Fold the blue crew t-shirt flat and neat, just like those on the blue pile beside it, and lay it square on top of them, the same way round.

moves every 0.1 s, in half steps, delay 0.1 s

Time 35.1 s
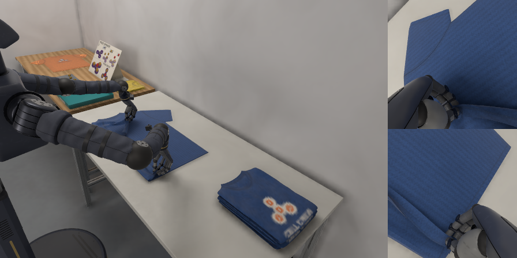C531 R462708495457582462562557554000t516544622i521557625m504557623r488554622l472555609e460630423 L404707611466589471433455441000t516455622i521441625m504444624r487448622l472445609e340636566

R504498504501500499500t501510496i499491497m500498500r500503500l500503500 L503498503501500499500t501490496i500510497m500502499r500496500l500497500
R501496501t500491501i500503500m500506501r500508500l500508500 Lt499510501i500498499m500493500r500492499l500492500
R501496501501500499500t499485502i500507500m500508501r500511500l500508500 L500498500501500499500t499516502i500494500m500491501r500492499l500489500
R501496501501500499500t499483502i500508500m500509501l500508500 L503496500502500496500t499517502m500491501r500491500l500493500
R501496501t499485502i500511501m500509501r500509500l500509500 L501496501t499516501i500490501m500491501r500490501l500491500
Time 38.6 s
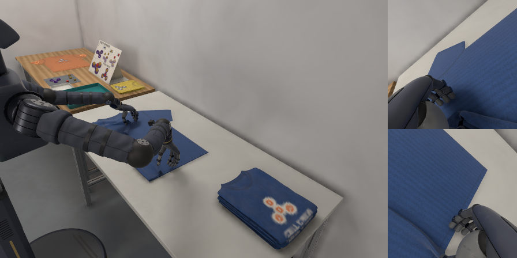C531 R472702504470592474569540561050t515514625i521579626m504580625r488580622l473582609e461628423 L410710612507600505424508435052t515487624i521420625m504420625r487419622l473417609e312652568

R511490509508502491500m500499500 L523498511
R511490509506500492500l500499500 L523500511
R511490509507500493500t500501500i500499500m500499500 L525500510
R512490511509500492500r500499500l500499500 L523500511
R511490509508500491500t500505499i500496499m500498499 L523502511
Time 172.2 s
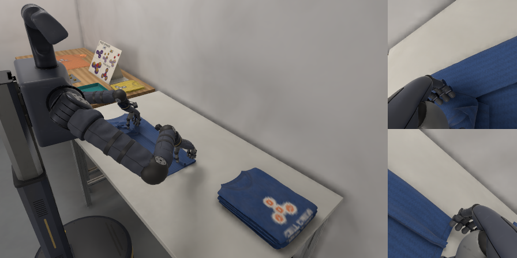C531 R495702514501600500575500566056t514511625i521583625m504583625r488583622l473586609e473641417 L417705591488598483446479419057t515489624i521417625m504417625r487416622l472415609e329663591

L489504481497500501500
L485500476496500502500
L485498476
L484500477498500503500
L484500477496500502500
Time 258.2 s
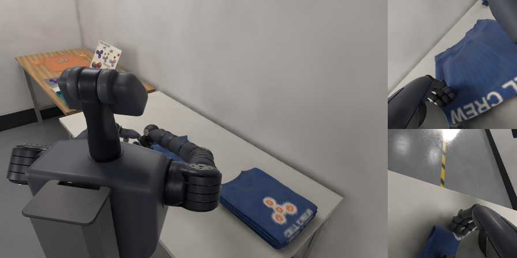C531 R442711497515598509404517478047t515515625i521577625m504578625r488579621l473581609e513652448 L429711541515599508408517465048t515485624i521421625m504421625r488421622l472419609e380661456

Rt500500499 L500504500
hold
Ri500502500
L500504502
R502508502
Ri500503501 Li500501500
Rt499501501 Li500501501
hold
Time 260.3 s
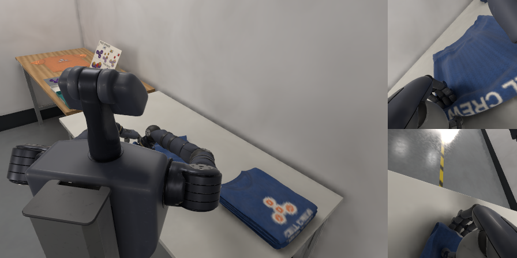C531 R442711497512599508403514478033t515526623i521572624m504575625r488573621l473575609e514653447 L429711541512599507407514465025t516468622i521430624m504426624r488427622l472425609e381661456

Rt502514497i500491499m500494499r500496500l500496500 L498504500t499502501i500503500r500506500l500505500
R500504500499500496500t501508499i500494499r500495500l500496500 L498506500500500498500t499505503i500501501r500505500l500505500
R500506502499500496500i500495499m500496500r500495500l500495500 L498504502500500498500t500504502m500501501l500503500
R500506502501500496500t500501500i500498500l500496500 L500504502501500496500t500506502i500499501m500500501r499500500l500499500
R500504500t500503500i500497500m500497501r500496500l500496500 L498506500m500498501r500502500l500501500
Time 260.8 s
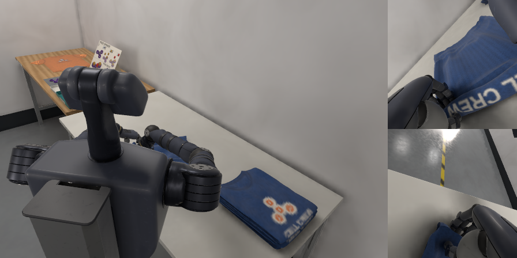C531 R442712497515599508404516478014t516537621i521564624m504568624r488566621l473569609e513652447 L429711541514599507408516465018t516466623i521435625m504432624r488434622l472433609e381661456

R500504500501500496500t500501500i500498500 L498506500501500496500t500498500i500501500m500499500l500502500
R500506502t501508498i500495499m500497500r500497500l500498500 Lt500490498i500504499m500502500
R500506500499500496500t501509497i500494499m500496499r500497500l500498500 L500506500501500496500t501483495i500508498m500504499r500502499
R500506500501500494500t502517494i499491497m500495498l500498500 L498506500501500496500t502476490i499513496m500507498r500502499
R500506500501500492500i499491497m500495498r500497500l500498500 L498506500501500494500t503478490i499513496m500507498r500503500l500501500
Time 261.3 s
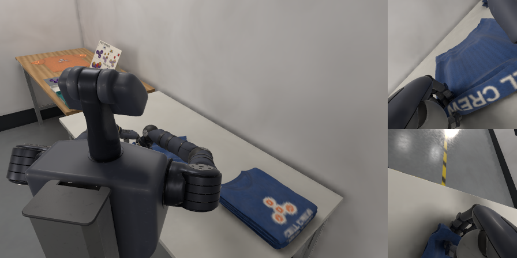C531 R442712497518598510404520479010t516537622i521561624m504564624r488562622l473564609e512651448 L429712541518598509408520466012t516462622i521437624m504433625r488435622l472435609e380662455

R498506500501500492500t503521491i499488496m500494498l500498500 L496506501501500494500t503481491i499514495m500507498l500502500
R498506500501502492500t503522490i500487496m500494498 L498508500503500493500t503481491i500515495r500503500
R500506500501502492500t503523489m500494498r500498500l500498500 L498508500503500493500m501506498r500503499l501502500
R500506500503500490500i500486495m500493498 L498506500503500492500t503480490i500516495m501507498r500504499
R500508500503500490500t503523489i499485495r500497500l500498500 L498508500503500490500l500502500
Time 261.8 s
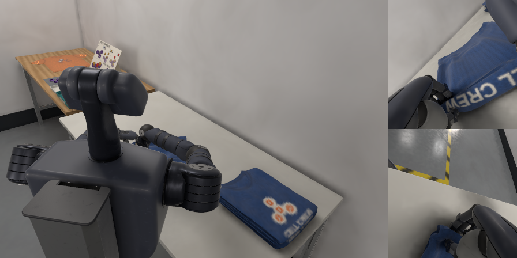C531 R442712497525596511406527480004t516541621i521559624m504561624r488560622l472561609e510650449 L429712541525596511410527467005t515456620i521437624m504436624r488437622l472437609e380664454

R502508500501500492500t503523489m500493498l500498500 L498508500503500492500i499517495m500507498
R502508502501500494500t503524489m500493498r500497500 L498508500501500496500t503479490
Rt503525488i499485494m501492497l500498500 L500508502i498517494m500508498r500503500l500501500
R504508501i499484494r500497500 Lt503478489m500508497r500504500
Rt503526488 Li499518493l500502500
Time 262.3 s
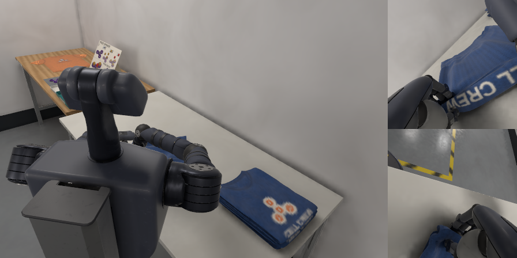C531 R442712497531594513408533480004t516540622i520558624m504560624r488558622l472558609e508649449 L429712541531594514412534467004t516456621i521438625m504437625r487438622l472439609e380665453

Rm500492497 Lr500504499
Rl500499500 Lm501508497
Rt503526487i501483494r500497499
Rt503527487m500491497l500499500
R504510501m500491496
Ri498483493r500497499l500499500 Lt503477489
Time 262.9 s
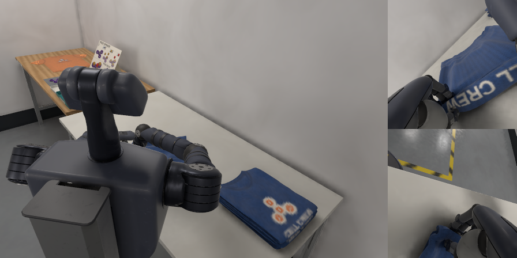C531 R442711497531594513408533480003t517540623i522558625m504559625r487556622l472556609e508649449 L429712541531594514412534467004t516457621i522438625m504437625r487439623l472441609e380665453

Rt503528486m501491496l500498500
R504510501i498483493r500497499
Li499519493
hold
R504504501 L498502500t503477488i498519493m500509497
R502492500 L498490498r500504499
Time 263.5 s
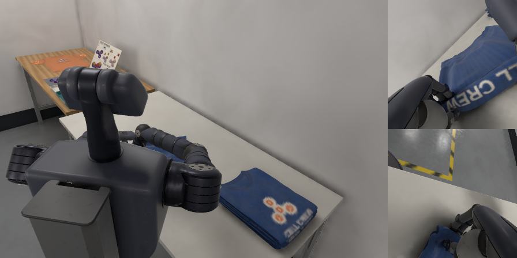C531 R442711497531594513408533480003t517540623i522558625m504558625r487556622l472555609e508649449 L429712541531594514412534467004t516456621i522437625m504437625r487439623l472441609e380665453

R500482500498500500500e507480509 L496478499498498502500
R498474498m500491496r500497499e508474511 L494470499l500501500
R495466497i498482492e508472511 L494464499
R493460497t502528486e508464511 L494458499498500502500
R494456499498500502500e506464511 L494454499i500520493
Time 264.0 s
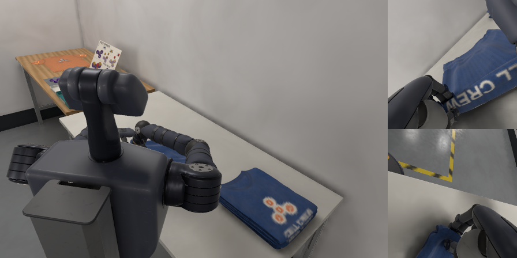C531 R441706497531594512408533480003t517540623i522558625m504558625r487555622l472555609e509644451 L428706541530595513412532466003t515456621i520438625m504438625r487441622l472441609e376665452

R494454499e505470507 L492454497
R493454497 L492454497t503476488
R492452497500500502500 L494452499500500502500m500509496r501503499
R493454497 L494452499t503475487l501501500
R494454499e503464508 L493454497498500502500
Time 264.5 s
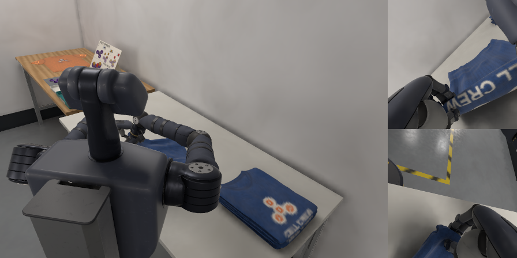C531 R439694496529595511407531479003t517540623i522558625m504558625r487555622l472554609e511636453 L426693540528595512411531466003t516457622i523438626m504439625r487441622l472442609e372662453

R492454497498500502500e499458510 L494456497
R492454497e501466506 L492454499
R493466497 L494464499
R498482498 L498482498
hold
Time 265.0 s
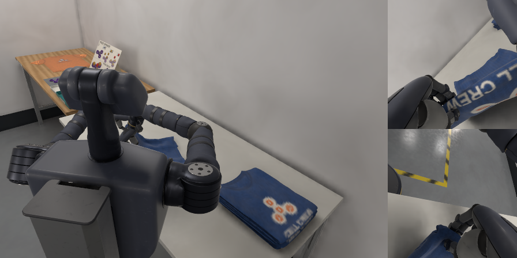C531 R437682496528595511407530479003t517540623i522558625m504558625r487555622l472554609e511628455 L424682540527596512411529466003t516457622i523438626m504439625r488442622l473442609e369658454

hold
hold
L500500500500500502500
hold
hold
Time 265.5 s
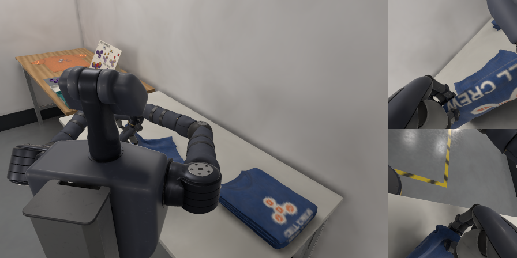C531 R437682496528595511407530479003t517540623i522558625m504558625r487555622l472554609e511628455 L424681540526596512411529466003t516457622i523438626m504439625r488442622l473443609e369658454

R502502500
hold
hold
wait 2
R489470495501500504500e502482502 L492472497498500502500
R481442493499500508500e505458503 L483444494497500507500
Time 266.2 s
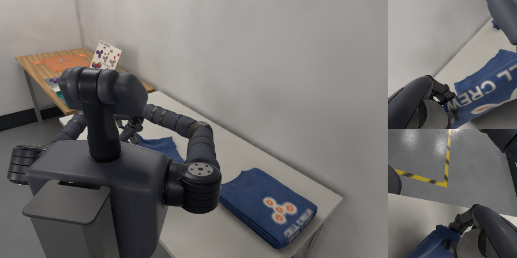C531 R437681496528595511407530479003t517540623i522558625m504558625r487555622l472554609e511628455 L424681540526596511410528466003t516457622i523438626m504439625r488442622l473443609e369658455

R479430491499500510500e499454506 L477430493497500508500
R479432491497500510500e500462502 L479432491497500508500
R477432493497500510500e494458503 L479434493497500508500
R477432493497500508500e494456501 L479434493497500508500e493478507
R479432493499500508500e494458499 L479434493497502508500e492460515
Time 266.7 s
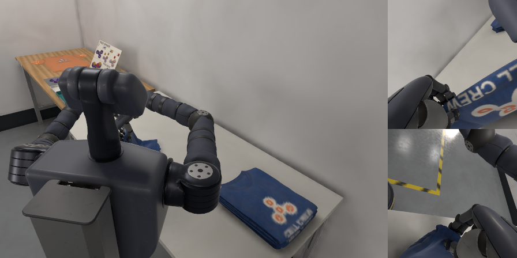C531 R431663494519598509405520479002t517541623i522559625m504558625r487555622l472554609e511617456 L418663538519598509409521465003t516457622i523438626m504439625r488442622l473443609e365650457

R479434493499500510500e496456499 L479434493495502509500
R475440491497500510500e492462497 L475438493495500509500
R472448490497500510500e488472498 L473448492495500511500
R470448490497500510500i498481492e487468496 L469450492495500511500
R471448492497500510500e485468496 L469448492495498511500r500503499
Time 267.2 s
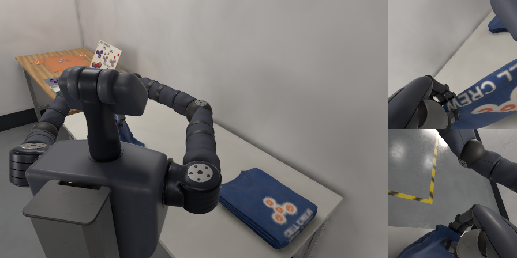C531 R424647491510599508403511478002t517541623i522559625m504558625r487555622l472554609e509607456 L410647536510599505407511465003t516457622i523438626m504439625r488442622l473443609e363639461

R471448492498500512500e487472496 L470448490497498510500
R470450490498498512500e487470494 L470448490497500510500t503474487
R470450490497498510500e483470492 L470450490495500511500
R470448490497500510500e483476494 L471448492495500511500
R471450492497500510500e481482495 L469448492495500511500i497520493
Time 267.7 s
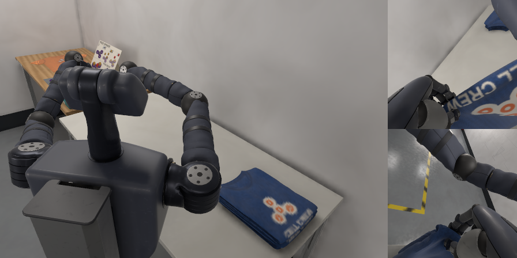C531 R415633489499600505403501477002t517541623i522559626m504558625r487555622l472554609e504598454 L402633533500600502407501464003t516457622i523439626m504439625r487443622l473443609e362629463

R470452490497500510500e483478492 L468450490495500511500i497520492
R466458489498500512500e481476493 L466460489495498511500l500501500
R462468487498500512500e481482493 L460468487495498511500t504473486
R460474487497498510500e475492493 L456472488495500511500m501508497e485468494
R460474487497498510500m501490496e473500496 L456474488497500510500e480462491
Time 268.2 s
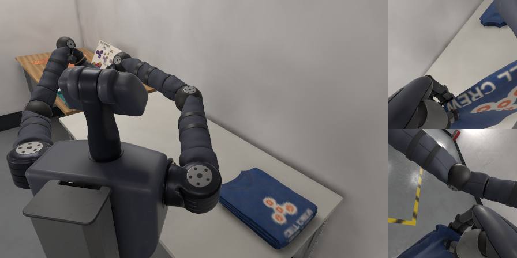C531 R405622486489599503403490477002t517541622i522559626m504558625r487555622l472554609e499592452 L391622530491600497407490464003t515458622i519439626m504440624r487443622l473443609e361618464

R460474487498498512500 L458474488497498510500e480462491
R460474487498500512500t502528486 L458474488495498511500e482458488
R460474487498500512500m500490495r501497500e473492494 L460474487496498513500e484458490
R462476487497498510500l500499500e472486490 L460474486495498511500e488464490
R468482490497500508500 L466480489497500508500e493474493
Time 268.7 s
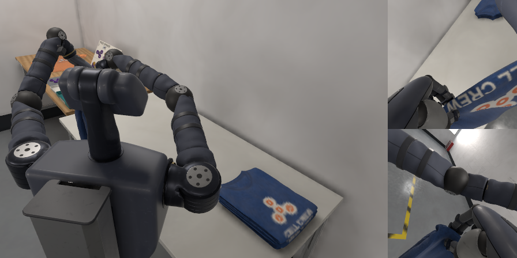C531 R394615483478598500405479476002t517542623i522559626m505558626r487555623l472554609e491592451 L379615527480598494409479463003t515458623i519439626m504440625r487443622l473443609e356607461

R473488492497500508500 L473488492497500508500e493476493
R477492493499500508500 L477492493497500508500e493480493
R479492493499500508500 L477492495497500508500e497482494
R479492493499500508500 L479492493497500507500e497484494
R481494493499500506500 L479492493497500507500e497486492
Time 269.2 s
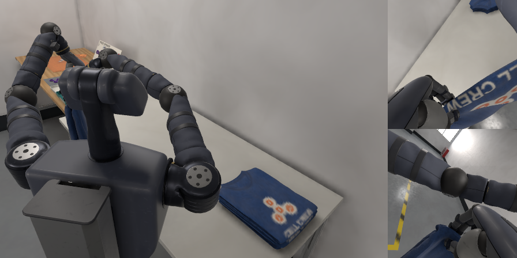C531 R386612481471596498407472476002t517542623i522559626m504558626r487554623l472554609e486591450 L371612525473596491411472464003t515458623i519439626m504440625r487443622l473443609e354601459

R489496493499500504500 L487494496
L496498499
R502498500
hold
hold
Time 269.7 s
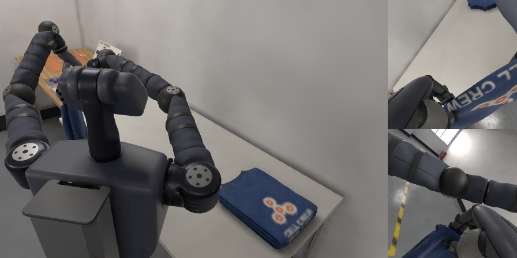C531 R384611480469595498408469476002t517542623i522559626m504558626r487554623l472554609e485592449 L369612524471595490412470464003t515458623i519439626m504440624r487443622l473443609e354599458

hold
hold
hold
hold
hold
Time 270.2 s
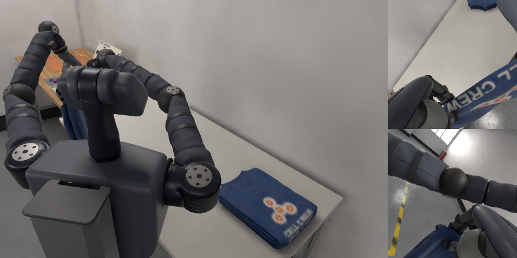C531 R384611480469595498408469476002t517542623i522559626m504558626r487554623l472554609e485592449 L369612524471595490412470464003t515458623i519439626m504440624r487443622l473443609e354599458

R500498498
hold
hold
hold
hold
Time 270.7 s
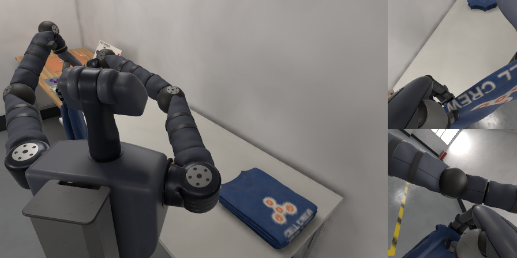C531 R384611480469595498408469476002t517542623i522559626m504558626r487554623l472554609e485592449 L369612524471595490412470464003t515458623i519439626m504440624r487443622l473443609e354599458

hold
hold
hold
hold
hold
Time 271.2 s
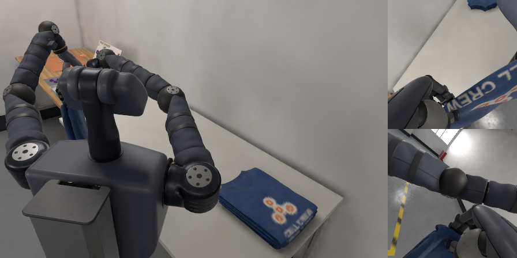C531 R384611480469595498408469476002t517542623i522559626m504558626r487554623l472554609e485592449 L369612524471595490412470464003t515458623i519439626m504440624r487443622l473443609e354599458

hold
hold
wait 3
B500500498
B500500493
B501500485
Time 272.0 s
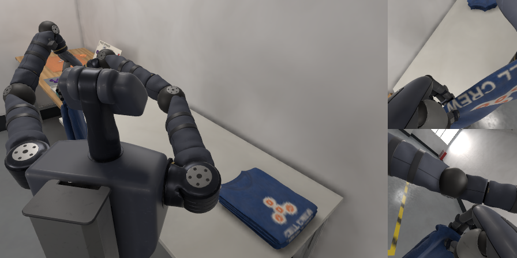C531 R384611480469595498408469477002t517542623i522559626m504558626r487554623l472554609e485592449 L369612524471595490412470464003t515458623i519439626m504440624r487443622l473443609e354599458

B501500475
R506498501 L506498501 B501500466
B501500458
B501500452
L504498499r500502500 B501500445
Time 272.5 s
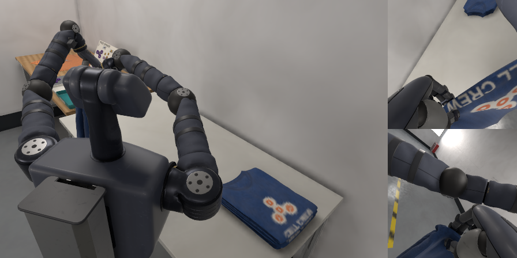C531 R399611488469595501406469488002t517542623i522559626m504558626r487554623l472554609e494592446 L389612533470595493408470475003t515458623i519439626m504440624r487443622l473443609e364599468

R502500499 B502500439
B502500433
L504500500 B502500428
R504498498 B502500424
B503500421
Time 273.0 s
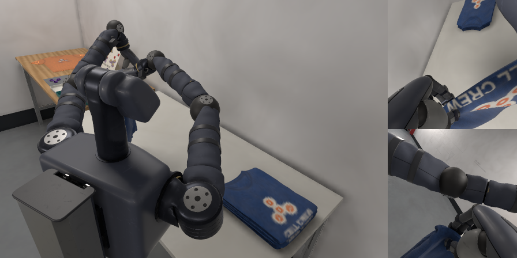C531 R431612498470595509406469511002t516542623i522559626m504558626r487554623l472554609e512592434 L433612544470595501405470499003t516458623i519439626m504440624r487444622l473443609e391599486

Lm500508497 B503500419
L502498499 B502500418
L502498499 B502500418
Lr500502499 B503500418
B503500420
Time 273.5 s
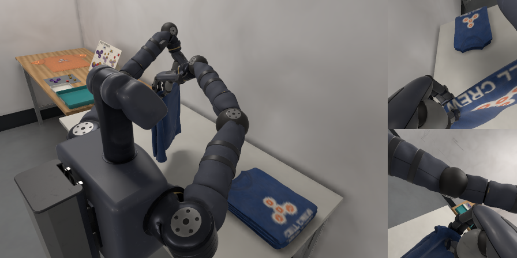C531 R473611498474595518414469540002t516542623i522559626m504559626r487554623l472554609e531592413 L489612542471595510409470528003t517458623i519439626m504441625r487444622l473443609e432599499

B502500423
B502500426
Li501520492 B502500431
B502500436
B502500442
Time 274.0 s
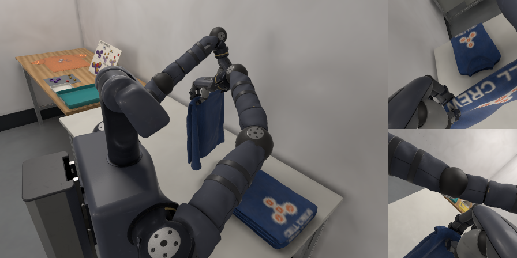C531 R510611488480595524428469562002t515542623i522559626m504559626r487555623l472554609e542592389 L538612525475595518420469552003t518458623i520439626m504441624r487445622l473443609e471599500

L497498501 B501500449
B501500457
R496498500 L496498500 B501500464
B501500472
L497500501 B501500481
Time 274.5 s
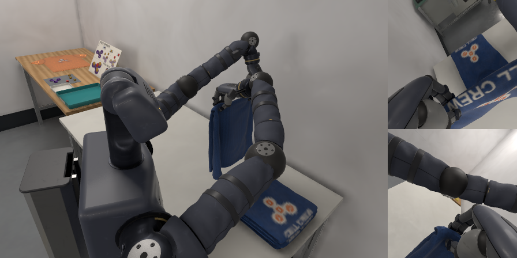C531 R530611476484595527439469573002t515542623i522559626m504559626r487555623l472554609e545592373 L564612508478595522430469565002t519458623i521439626m504441624r487445622l473443609e496599495

B501500490
R498500501 L495500503
hold
hold
R498498499
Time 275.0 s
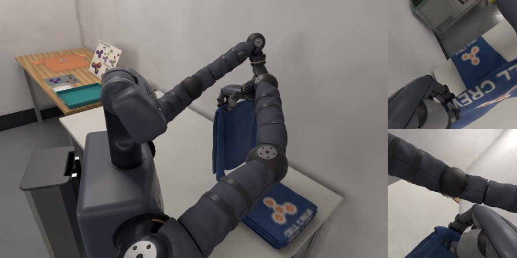C531 R533611475485595528441469575002t515542623i522559626m504559626r487555623l472554609e545592369 L567612506479595522432469567002t519458623i521439626m504441624r487445622l473443609e501600493

hold
hold
hold
hold
hold
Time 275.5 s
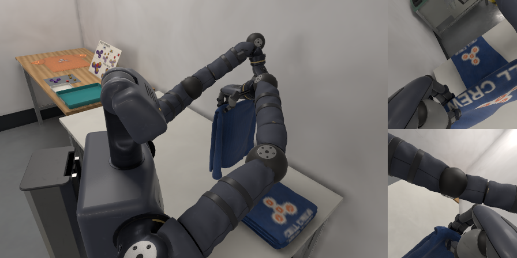C531 R533611475485595528441469575002t515542623i522559626m504559626r487555623l472554609e545592370 L567612506479595522432470566002t519458623i521439626m504441624r487445622l473443609e500600493

hold
hold
hold
hold
hold
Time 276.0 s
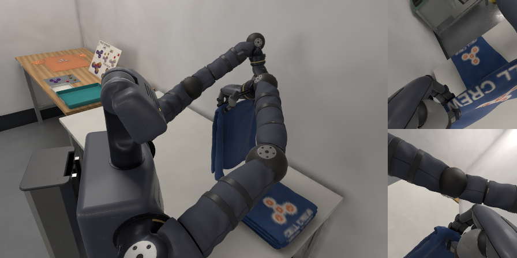C531 R533611475485595528441469575002t515542623i522559626m504559626r487555623l472554609e545592370 L567612506479595522432469566002t519458623i521439626m504441624r487445622l473443609e500600493

hold
hold
hold
hold
hold
